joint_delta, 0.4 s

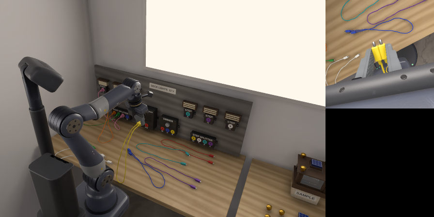R joints 11 -13 93 0 85 3, 338 -56 361, 25 -6 -97, -24 -97 -1, 25. Torso joints 425. Base. Camera -566 -613 1037, 79 38 -49, 45 -89 4

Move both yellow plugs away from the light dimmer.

R641530583449401695475 B500500500
